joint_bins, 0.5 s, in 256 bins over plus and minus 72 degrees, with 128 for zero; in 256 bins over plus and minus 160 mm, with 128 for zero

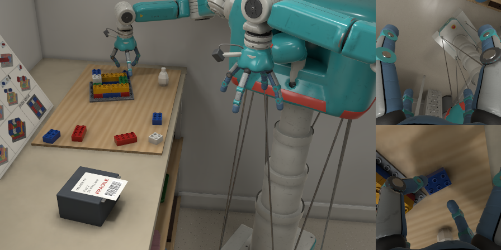R joints -53 47 51 102 -119 90 3, 4 -710 869, -10 -11 -99, -78 62 0, 44, tips 0 -29 123, 96 0 108, 0 28 123, -96 0 109. L joints 98 26 -66 100 -80 96 5, 354 -7 1090, 0 0 -100, 0 -100 0, 126, tips 0 73 123, 73 0 123, 0 -73 123, -73 0 123. Torso joints 475. Base. Camera 1184 359 1541, -72 -47 -51, -56 83 4

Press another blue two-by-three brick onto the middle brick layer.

134 125 120 122 121 123 126 73 128 131 128 128 128 128 128 124 128 128 128 128 128 128 128 128 128 128 128 255 128 128 128 128 128 128 128 128 128 128 128 128 129 128 128 128
